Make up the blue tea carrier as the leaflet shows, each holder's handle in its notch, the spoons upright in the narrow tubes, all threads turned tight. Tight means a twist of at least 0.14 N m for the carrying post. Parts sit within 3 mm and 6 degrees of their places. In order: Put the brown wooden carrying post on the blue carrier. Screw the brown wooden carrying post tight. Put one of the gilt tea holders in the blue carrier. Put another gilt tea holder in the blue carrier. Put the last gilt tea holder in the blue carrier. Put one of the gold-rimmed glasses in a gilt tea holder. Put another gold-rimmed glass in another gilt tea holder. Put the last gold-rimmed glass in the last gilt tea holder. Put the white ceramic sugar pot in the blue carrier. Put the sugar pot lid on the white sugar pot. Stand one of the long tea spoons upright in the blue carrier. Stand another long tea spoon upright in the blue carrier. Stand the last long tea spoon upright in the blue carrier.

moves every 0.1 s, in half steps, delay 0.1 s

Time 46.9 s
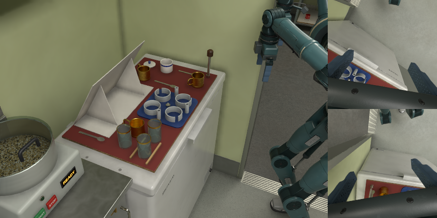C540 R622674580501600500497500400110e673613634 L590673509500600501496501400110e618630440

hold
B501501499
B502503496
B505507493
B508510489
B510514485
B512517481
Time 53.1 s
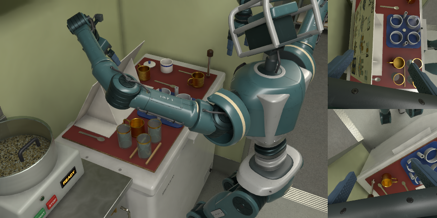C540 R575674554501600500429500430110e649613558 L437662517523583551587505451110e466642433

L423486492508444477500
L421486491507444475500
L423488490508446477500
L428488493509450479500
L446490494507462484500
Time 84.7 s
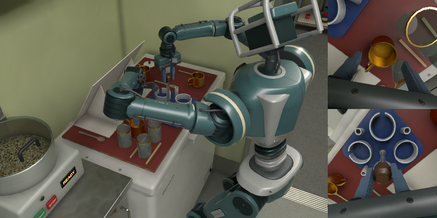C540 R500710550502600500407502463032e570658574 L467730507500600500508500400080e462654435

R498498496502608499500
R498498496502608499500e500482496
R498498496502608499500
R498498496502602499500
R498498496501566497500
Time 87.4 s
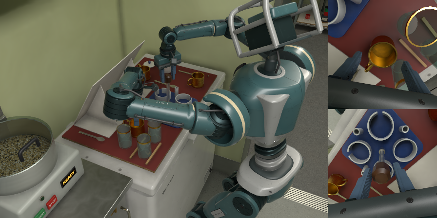C540 R500710550502600501426502432043e570659574 L466730507500600500508500400080e462654435

R500500500500390500500
R500500500500390500500
R500502500500390500500e501506502
R500500500500390500500
R500500500500390500500
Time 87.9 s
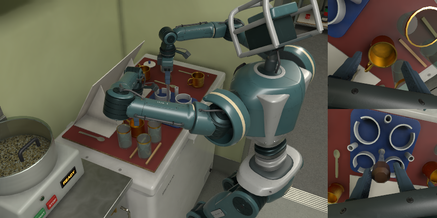C540 R500710550501600501518501402043e570661574 L466730507500600500508500400080e462654435

R500500500500390500500e500504500
R500500500500390500500
R500500500500390500500
R500500500500390500500e500502500
R500500500500390500500
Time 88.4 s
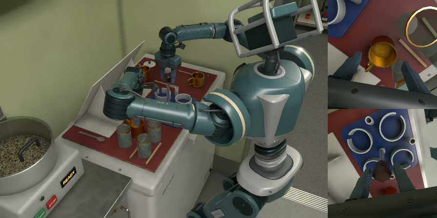C540 R500710550501600501593499464043e570662574 L467730507500600500508500400080e462654435

R500500500498390501500
R500500500498390501500
R500500500500390500500e500502500
R500500500501390502500
R500500500501390502500
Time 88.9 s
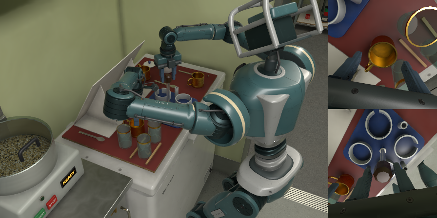C540 R500710550501600501574499568043e570664575 L466730507500600500508500400080e462654435

R500500500500390500500e500504500
R500500500500394500500
R500500500500408500500
R500500500500434500483
R500500500500486500500e500498500
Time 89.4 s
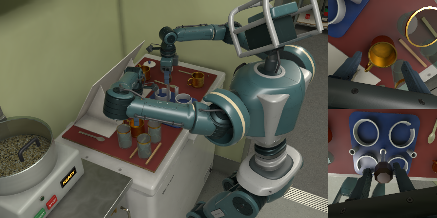C540 R500710550501600501501499600042e570665575 L466730507500600500508500400080e462654435

R500500500500540500500
R500500496500580500500e502490499
R501500497500600500500
R500500496500610500500
R500500496500612500500
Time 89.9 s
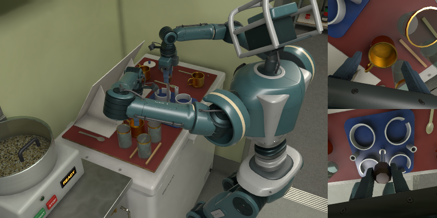C540 R500710550501600501552498586032e570664575 L466730507500600500508500400080e462654435

R498500496500612500500e499492498
R498500496500612500500
R498500496500612500500
R498500496500612500500
R498500494500612500500e499492498
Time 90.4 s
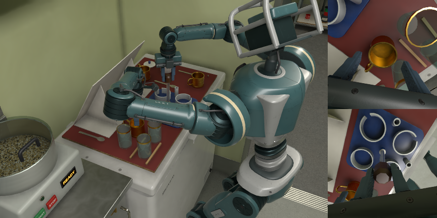C540 R500710551501600501600499501032e570663575 L467730507500600500508500400080e462654435

R498500494500612500500
R498500494500612500500
R498500494500612500500e499494498
R498500494500612500500
R496500495500612500500e498490496
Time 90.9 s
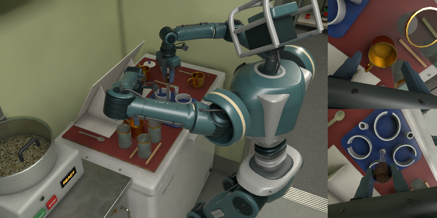C540 R500710550501600502554501416032e570661575 L467730507500600500508500400080e462654435

R497500497500612500500
R497500497500612500500
R497500497500612500500e498488496
R497500497500612500500
R497500497500612500500
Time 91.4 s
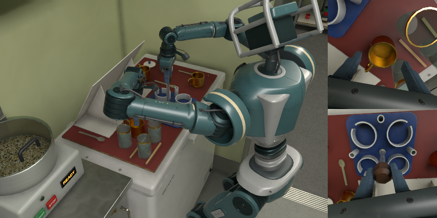C540 R500710550502600501457502410032e570659574 L467730507500600500508500400080e462654435

R497498497500612500500e498490496
R497498497500612500500
R497498497500612500500
R497498497500612500500e498486496
R499498498500612500500
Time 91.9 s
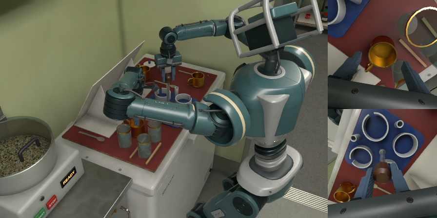C540 R500710550501600501400501499032e570657574 L467730507500600500508500400080e462654435

R499498498499612498500
R499498498499610498500e498488494
R498498496500594500500
R498498496500572500500
R499498498499540498500
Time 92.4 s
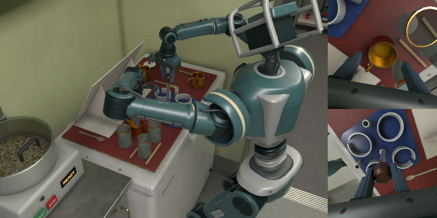C540 R500710550501600501436500577032e571654573 L466730507500600500508500400080e462654435

hold
R498498496500502500500
hold
hold
R500500500500500500500
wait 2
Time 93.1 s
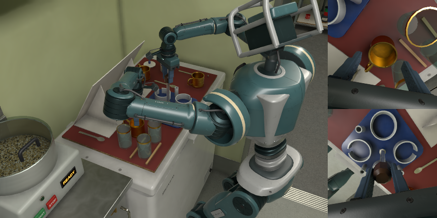C540 R500710550502600501442500581032e571654573 L466730507500600500508500400080e462654435

hold
R499500498500472500512
R498498496500440500500
R499498498500416500500
R500500500500400500500e501506502
R501502502500392500500
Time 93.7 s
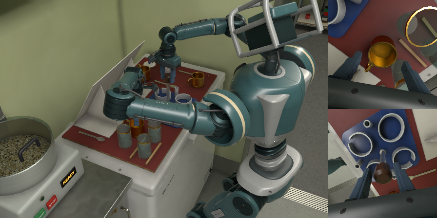C540 R500710550501600501411501546044e570656573 L466730507500600500508500400080e462654435

R500500500500390500500
R500500500499390498500
R501500502500390500500e498506501
R500500500500390500500
R500500500500390500500
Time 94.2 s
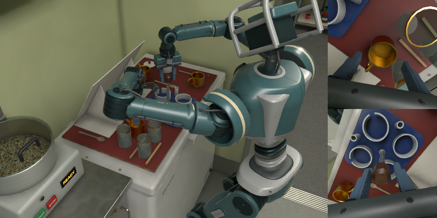C540 R500710550502600501420502441044e570658574 L466730507500600500508500400080e462654435

R500500500500390500500
R500500500500390500500e501506502
R500500500500388500500
R500500500500390500500
R500500500500390500500e500502500
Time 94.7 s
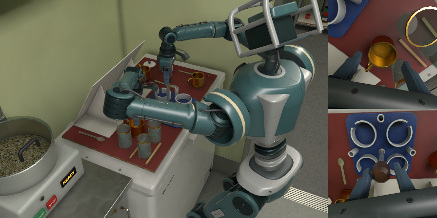C540 R500710550501600502498502400044e570661574 L466730507500600500508500400080e462654435

R500500500500390500500
R500500500500390500500
R500500500500390500500
R500500500500388500500e500500500
R500500500500388500500
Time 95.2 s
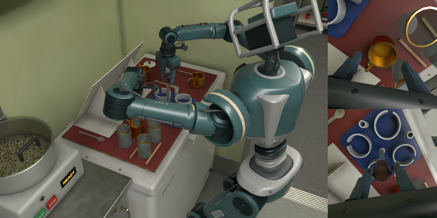C540 R500710550501600501584500445044e570662574 L466730507500600500508500400080e462654435

R500500500500390500500
R500502500500390500500
R500500500500390500500e500500500
R500500500500388500500
R500500500500388500500
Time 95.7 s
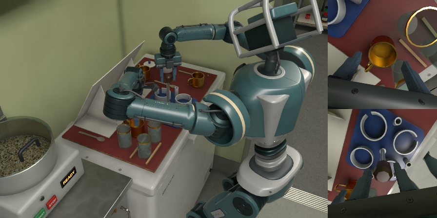C540 R500710550501600501585498552044e570663575 L466730507500600500508500400080e462654435

R500500500500390500500
R500500500498390501500e501504502
R500500500498392501500
R500500500500408500500
R500502500500434500483
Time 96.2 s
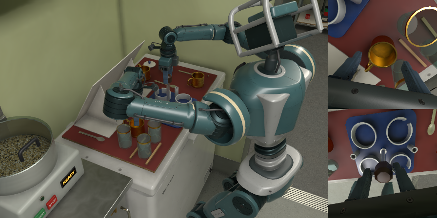C540 R500710550501600500513500599044e570665575 L467730507500600500508500400080e462654435

R500500500500486500500
R500500500500540500500e502490499
R501498497500578500500
R501498497500600500500
R500498496500610500500
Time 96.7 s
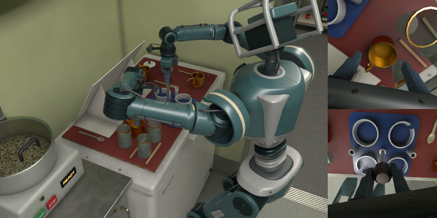C540 R500710550501600501532499595033e570664575 L466730507500600500508500400080e462654435

R500498496500612500500
R500498496500610500500e500494500
R500498496500610500500
R500498496500610500500e499488498
R498498494500610500500
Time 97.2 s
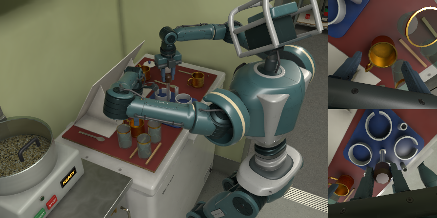C540 R500710551501600501597499524033e570663575 L467730507500600500508500400080e462654435

R498498494500612500500
R498498494500612500500
R498498494500610500500e499492498
R498498494500610500500
R498498494500610500500e498488496
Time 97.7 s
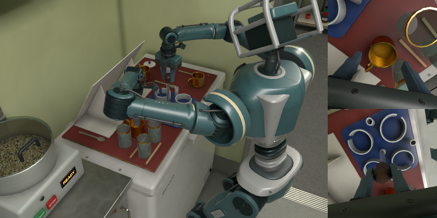C540 R500710551501600502572500431033e570662575 L467729507500600500508500400080e462654435

R496498495500610500500
R496498495500610500500
R496498495500612500500e501488497
R497498497500612500500
R497498497500610500500
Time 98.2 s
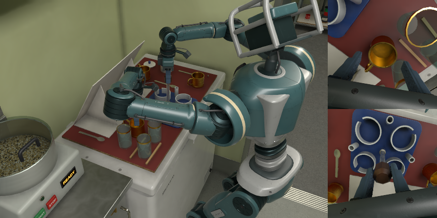C540 R500710550502600501480502402032e570660574 L467729507500600500508500400080e462654435

R497498497500612500500
R497498497500612500500e498488496
R497498497500612500500
R497498497500610500500
R497498499500610500500
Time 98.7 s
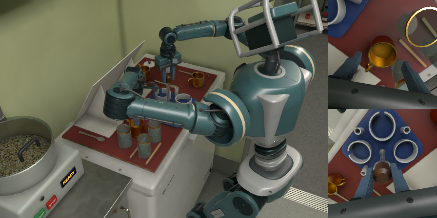C540 R500711550502600501407502464032e570658574 L467730507500600500508500400080e462654435

R497498499500608500500e498486496
R497498499500594500500
R499498498500572500500
R499496498500540500500
hold
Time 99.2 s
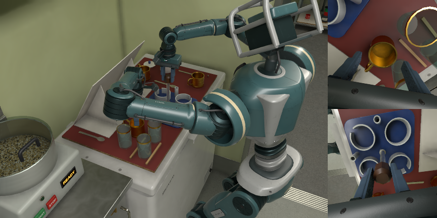C540 R500711550501600501410501543032e571656574 L466730507500600500508500400080e462654435

R499496498500502500500
hold
R499496498500496500511
R499496498500474500500
R499496498500448500500
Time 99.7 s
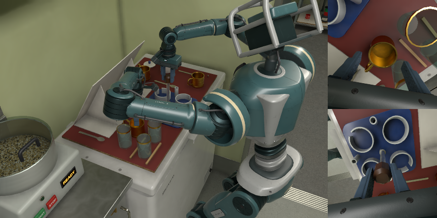C540 R500710550501600501408501538041e571656574 L466730507500600500508500400080e462654435

R500502500500422500500
R501502502500404500500e500502500
R501502502500396500500
R500500500500396500500
R500502500500396500500
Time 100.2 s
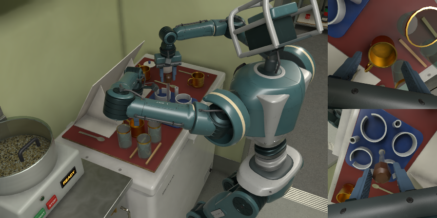C540 R500710550502600501415502448043e570658574 L466730507500600500508500400080e462654435

R500500500501394502500
R500500500501394502500e501504502
R500500500500396500500
R500500500500396500500
R500500500500394500500e500502500
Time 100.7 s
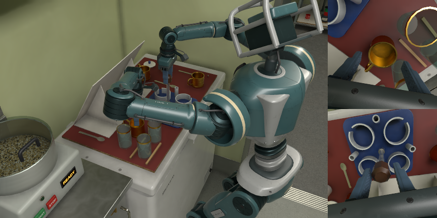C540 R500710550501600501495501400043e570661574 L466730507500600500508500400080e462654435

R501500502501394502500
R500500500501396502500
R500500500500396500500
R500500500500396500500
R500500500500396500500e500502500
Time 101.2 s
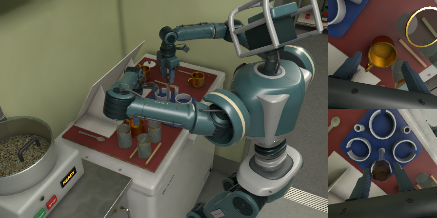C540 R500710550501600500573500431043e570663575 L466730507500600500508500400080e462654435

R500500500500394500500
R500500500501394502500
R500500500501398502500
R500500500500412500500e500502500
R500500500500436500481
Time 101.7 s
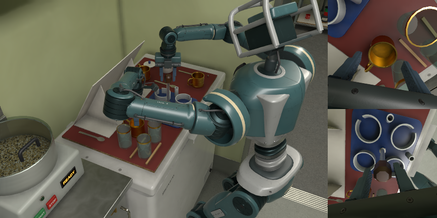C540 R500710550501600500599499516043e570664575 L467730507500600500508500400080e462654435

R500500500500490500500
R500500500500542500500
R497500499500568500500e502494499
R497500499500572500500
R499500498500562500500
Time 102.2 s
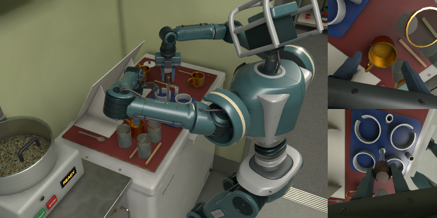C540 R500710550501600500598499481032e570663575 L467730507500600500508500400080e462654435

R499500498500550500500
R499500498500544500500
R499500498500544500500e500496500
R499500498500544500500
R499500498500542500500
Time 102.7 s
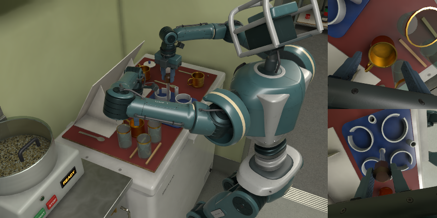C540 R500710550501600501584500446032e570663575 L467730507500600500508500400080e462654435

R499500498500542500500
R499500498500544500500e499492498
R499500498500544500500
R499500498500544500500
R499500498499544498500
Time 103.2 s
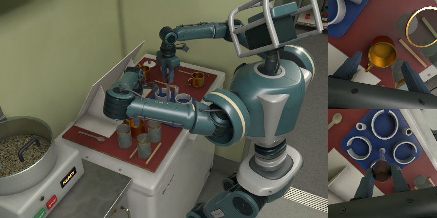C540 R500710550501600501557500418032e570662575 L466730507500600500508500400080e462654435

R499500498499542498500
R501500497500532500500
R500500500500486500500
R500500500500474500500
R500500500500486500504
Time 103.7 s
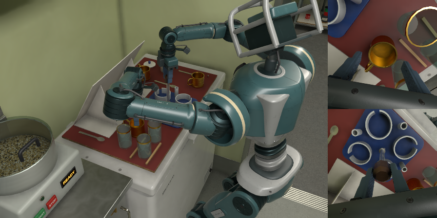C540 R500710550501600501549500413032e570662575 L467730507500600500508500400080e462654435

hold
hold
R500500500500506500500
R500500500500512500500
R500500500500516500500
R500500500500516500500
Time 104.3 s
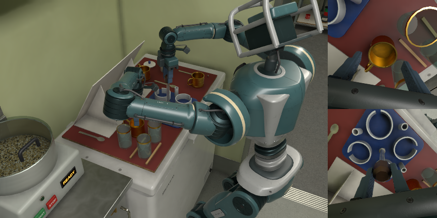C540 R499710550501600501545501411032e570662575 L466730507500600500508500400080e462654435

R500500500500512500500
hold
hold
L500506500
L500514500
